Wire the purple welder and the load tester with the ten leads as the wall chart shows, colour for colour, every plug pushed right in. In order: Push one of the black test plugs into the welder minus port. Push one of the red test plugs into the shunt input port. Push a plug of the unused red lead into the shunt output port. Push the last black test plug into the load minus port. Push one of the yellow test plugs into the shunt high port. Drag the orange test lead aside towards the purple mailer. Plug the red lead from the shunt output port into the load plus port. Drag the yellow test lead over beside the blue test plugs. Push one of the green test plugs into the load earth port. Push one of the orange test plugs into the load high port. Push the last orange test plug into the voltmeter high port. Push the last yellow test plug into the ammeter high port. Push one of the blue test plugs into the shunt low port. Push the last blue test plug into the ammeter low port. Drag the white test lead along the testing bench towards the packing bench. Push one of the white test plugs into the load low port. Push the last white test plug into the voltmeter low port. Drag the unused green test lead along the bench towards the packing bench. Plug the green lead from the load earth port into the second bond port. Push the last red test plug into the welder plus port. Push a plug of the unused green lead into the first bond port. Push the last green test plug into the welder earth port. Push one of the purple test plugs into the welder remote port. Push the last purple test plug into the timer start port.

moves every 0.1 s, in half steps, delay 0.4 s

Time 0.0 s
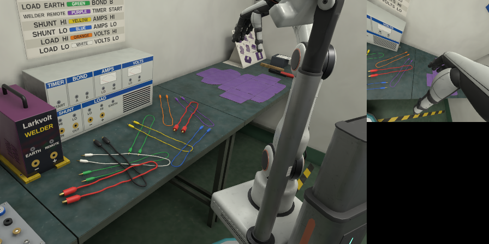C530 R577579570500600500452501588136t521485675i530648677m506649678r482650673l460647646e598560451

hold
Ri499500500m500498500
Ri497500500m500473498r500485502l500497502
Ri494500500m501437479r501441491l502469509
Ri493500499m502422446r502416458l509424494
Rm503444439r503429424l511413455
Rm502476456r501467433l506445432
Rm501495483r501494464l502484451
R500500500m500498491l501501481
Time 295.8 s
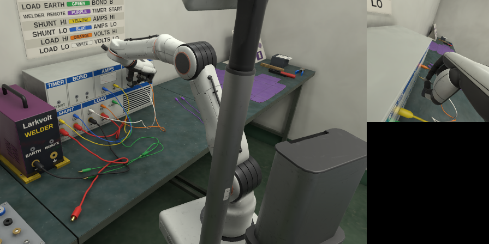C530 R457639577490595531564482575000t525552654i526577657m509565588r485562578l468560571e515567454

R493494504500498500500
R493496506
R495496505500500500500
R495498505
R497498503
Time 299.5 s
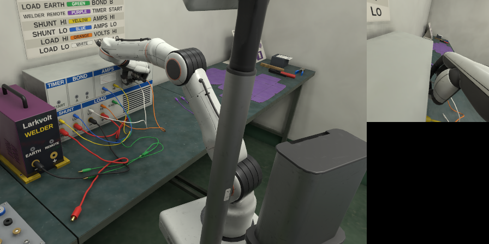C530 R450638581488592536572483567000t521554654i526578657m509564589r486561579l468560572e508573459

R497498505500492498500t505518491i504482489
R501498504500486498500t502506497i501493497
R502498502500486498500t500499500i501500500
R504500499498488498500t500499500i500502500
R503500497498492498500t500498500i500503500
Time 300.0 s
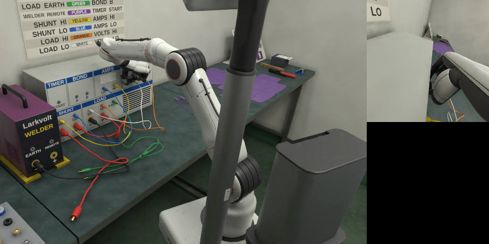C530 R450638581488592536572483567000t521554654i526578657m509564589r486561579l468560572e508573459

R505496495t500497500
R515476484500498500500t500494500i499507500m500499502r500499502l500499502
R526456470500500502500t502493500i499510499m500499508
R544464450497508505500t502496500i499507499m500497510r500497508l501497507
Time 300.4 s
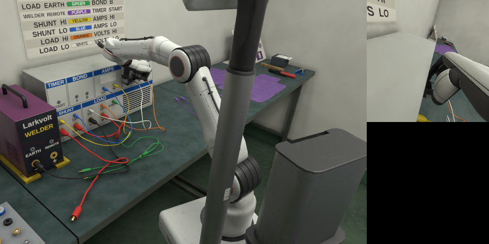C530 R450638581486593535565482574000t521552654i526579657m509564589r486561579l468560572e512570457

R555492433491520508500t502502500i500499500m500498510r500498506l502496506
R558526420488534513500m500500508r500496506l501498507
R555548412485548516500i500496500m500500503r500497505l501499505
R548558408483554516500i500498500m500501503r500498504l500501504
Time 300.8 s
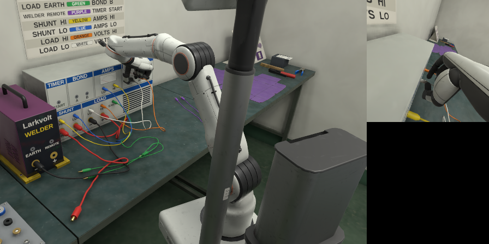C530 R453634578486593534563482575006t522547654i525586657m509563592r486560581l468559574e515567453

R541562403483558516500m500501502r500500503l501500503
R536562402485558514500t501500500r500501502
R532562401484558510500r500501502
R529560396485560507500r500501502
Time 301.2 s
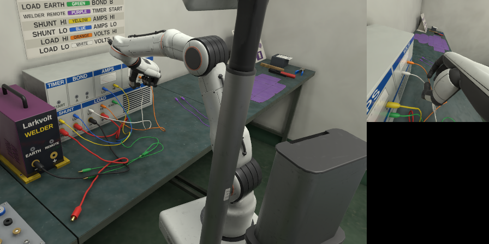C530 R465638561484594531580494559004t524548654i525586657m509561603r486556589l469555581e521560445

R529556396486560503500
R533546395488558501500
R536540392487558497500
R538534392487558495500
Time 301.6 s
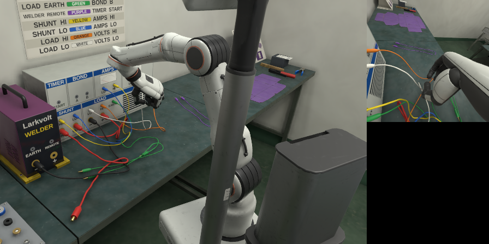C530 R472651541486595529598508520003t524549654i525585657m509562605r486556592l470555584e522559443

R535532396486556493500
R530536414488546490500
R526544439490534490500
R520546467492520493500
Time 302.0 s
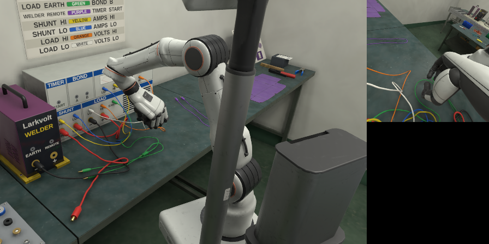C530 R480661517497596526597510476003t525549654i525585657m509562605r486557594l470555584e521559441

R510538492496508499500
R504520499
hold
R502498500500500500500
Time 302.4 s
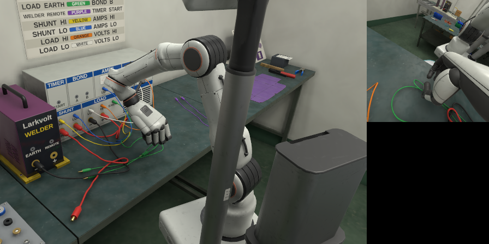C530 R487670499511598519583502444003t525549654i525585657m509562605r486557594l470555584e519560442

hold
hold
hold
hold
R522516528
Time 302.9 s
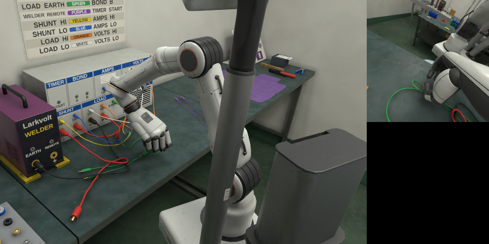C530 R488675498512598517581500441003t525549654i525585657m509562605r486557594l470555584e518561444

R537530549
R526536535
R505530505
R496520493
R499514494
hold
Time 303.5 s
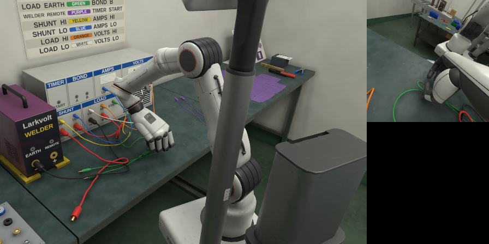C530 R492678503512598517581500441003t525549654i525585657m509562605r486557594l470555584e517563447

hold
Rt499504501i500496501
hold
Ri500495500
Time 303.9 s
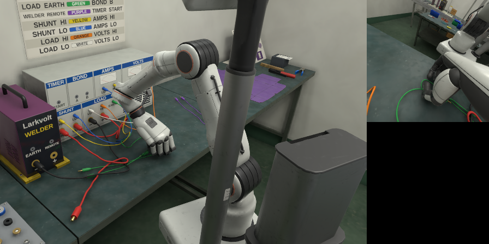C530 R492683503513598517581500441003t525549654i525585656m509562605r486557594l470555584e516564449

Rt500503500i501495500
Rt500503500i501495500
Ri501495500
Rt500503500i500495500
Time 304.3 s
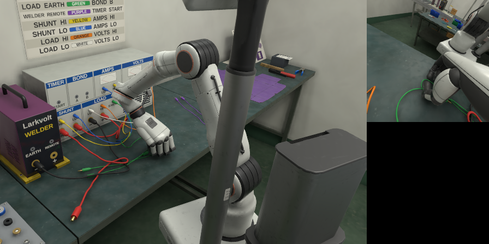C530 R492683503512598517581500441000t524551654i526582657m509562605r486557594l470555584e516564449

Rt500503501i500496500
Ri500496500
R504504499498500500500t500504500i501495499
R504504499t500505500
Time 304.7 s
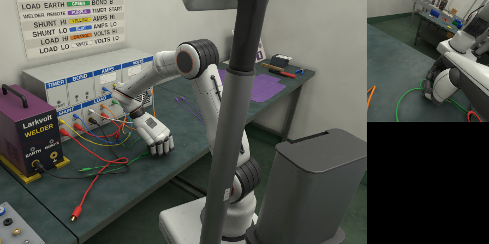C530 R492683503512598517581500441000t525554654i527577657m509562605r486557594l470555584e516564449

Rt500502499i500497498
Rt501508496i501492495m500500497r500501497l500501497
Rt502513493i503486492m500500495r500500496l501500496
Rt502515493i503485491r500500496l501501496
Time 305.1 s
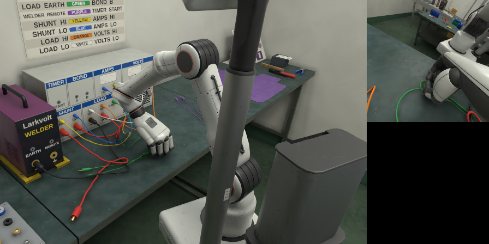C530 R492683503512598517581500441000t524555655i527574657m509562605r486557594l470555584e516564449

Rm500500495r500500496l501501496
Rm500500496r500500496
Rt502514493m500500496r500501496l501501497
Rm500500496r500501496l500501497
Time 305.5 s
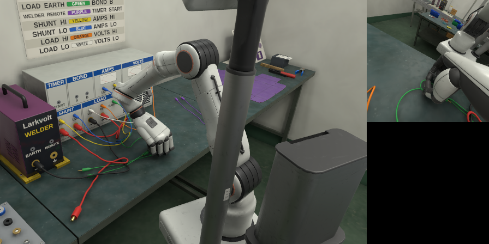C530 R492683503512598517581500441000t524556654i527573657m509562602r486557591l470556582e516564449

Rm500500496r500501496l500501497
Rm500500496r499501496l500501497
R506492501500496500500m500500496r499501497l500501497
R509474504500492500500m500501497r499501497
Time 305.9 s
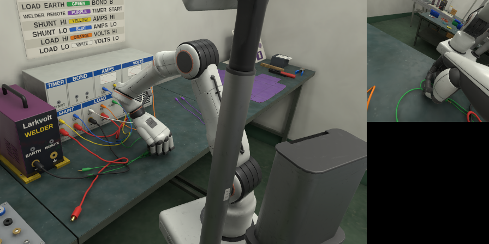C530 R492683503512598517581500441000t525557654i528573657m509562597r486557586l470557578e516564449

R514454509500488500500t502512494i502488492m500501497r500502498l500501498
R517442511500484500500t502514493i502487491m500501498
R519434512502482500500i503486491m500501499r500502499
R522428516502480500500
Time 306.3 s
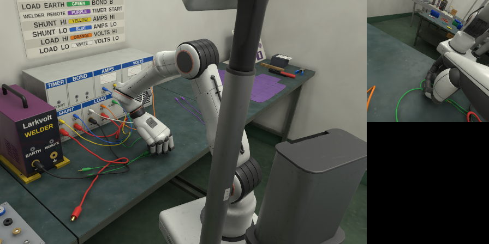C530 R492683503512598517582500442000t525557654i528573657m509562592r486558582l469559574e516564449

R524424517500478498500
R527422519500476498500
R527418523502476498500
R530416526502476498500
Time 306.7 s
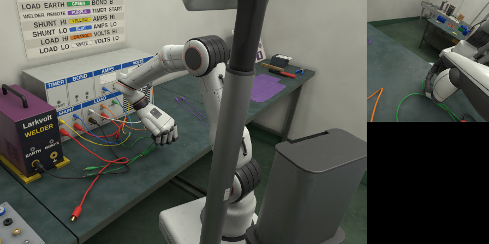C530 R495671506509598518588501452000t524557654i527573657m509564589r486560580l469560572e522559443

R533416528502476498500
R535418527502476498500
R535418529502476498500
R535420531502476500500
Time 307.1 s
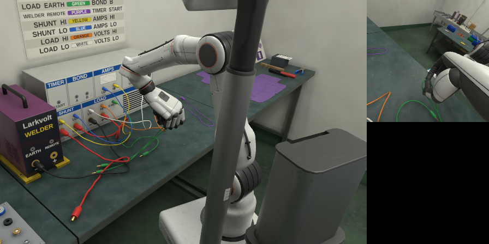C530 R500654510506598519595501469000t524557654i527573657m509564589r486560579l469560572e531555435

R533426532502476500500
R533432532502478498500
R533438532502480498500
R533444530502482498500
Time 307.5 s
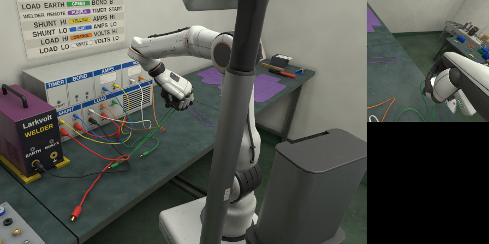C530 R507636516502598520599501487000t524557654i527573657m509564589r486560579l469560572e539552428

R531450528502484500500
R526458527502486500500
R518472519502490500500t502512494i503488492
R508488509t502513493i503487491
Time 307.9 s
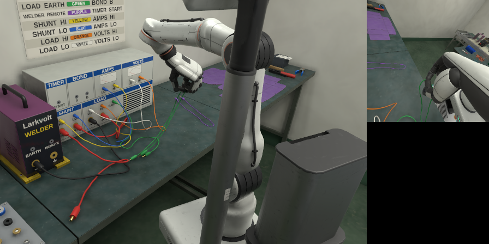C530 R514622524498598520600501505000t524557654i527573657m509564589r486560579l469560572e545551423

Rt502512494i503487492r499501499
Rt501508496i502492495
Rt501506497i501493496
hold
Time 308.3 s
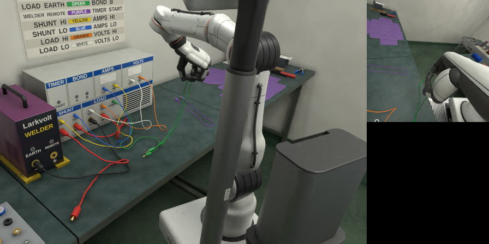C530 R519613529496598520599501515000t524557654i527573657m509564589r486560579l469560572e547550421

hold
hold
R500500500
hold
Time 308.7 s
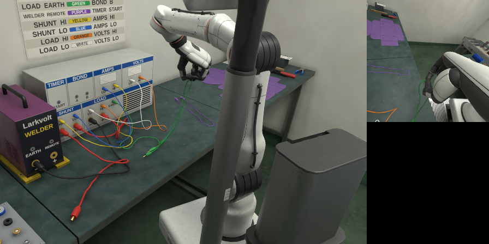C530 R519613529496598521599500516000t524557654i527573657m509564589r485561579l469560572e547550421

hold
hold
hold
hold
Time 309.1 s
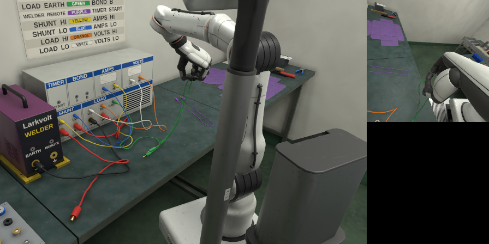C530 R519613529496598521599500516000t524557654i527573657m509564589r485561579l469560572e547550421

hold
hold
hold
hold
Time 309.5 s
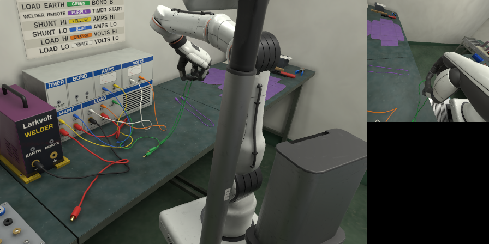C530 R519613529496598521599500516000t524557654i527573657m509564589r485561579l469560572e547550421

hold
hold
hold
hold
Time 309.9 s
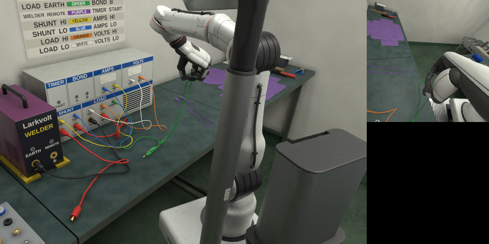C530 R519613529496598521599500516000t524556654i527573657m509564589r485561579l469560572e547550421

hold
R504500501
R515506511500498500500
R528514525500496500500
R536520535500496500500
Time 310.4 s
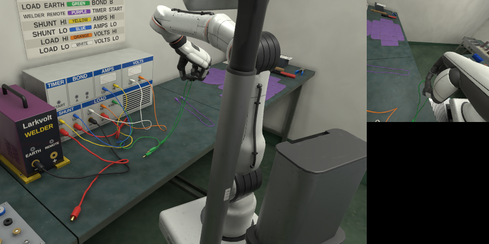C530 R519613529496598521599500516000t524556654i527573657m509564589r485561579l469560572e547550421

R541524540500494500500t501508496i502492495
R542530542500494500500t501510495i502490494
R545536546502494500500t501511495i502489493
R547544547502494500500t502512494i503488492
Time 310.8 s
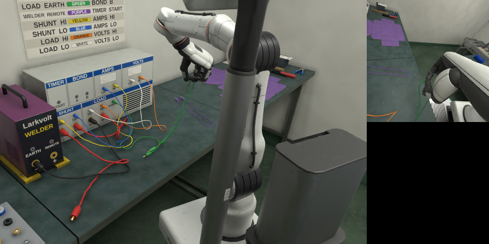C530 R523615533496598520598500517000t524556654i527573657m509564589r485561579l469560572e547550421

R549548549502494500500t502514493i503487491
R550552551502494500500i503486491
R548556553502492500500
R548560553504492499500t502514493
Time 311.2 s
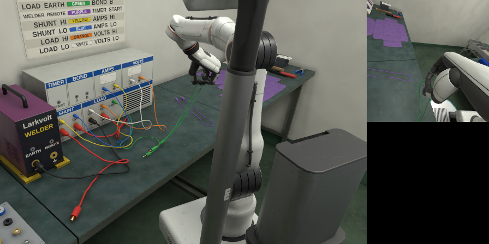C530 R532622543495598519598501522000t524557654i527573657m509564589r485561579l469560572e546551425

R546560553504492499500
R546564551502492500500
R546566551502492500500
R546568551504494499500
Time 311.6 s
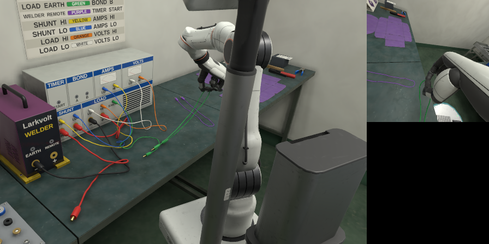C530 R542634554494598518596501527000t524557654i527573657m509564589r485561579l469560572e545552431

R544566552504494499500
R543566550504492499500
R541564548504492499500
R539562547504494499500
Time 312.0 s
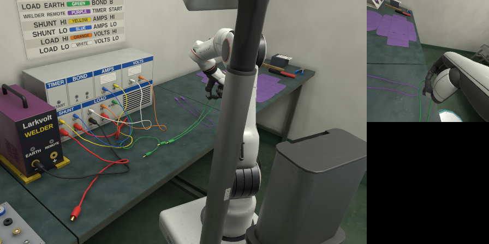C530 R552649566493598518594501533000t525557654i527573657m509564589r485561579l469560572e545554441

R538560545502494500500
R536556541502494500500
R531552540504494499500
R531550538504494499500
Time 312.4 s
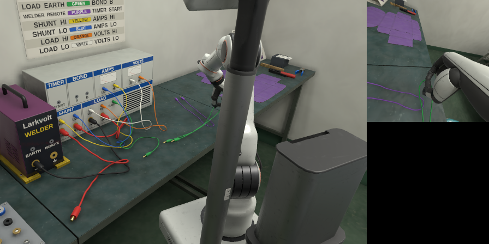C530 R561663577492598518592501538000t525557654i527573657m509564589r485561579l469560572e546558453

R528544535502494500500
R525536529502496500500
R520530524
R513516514
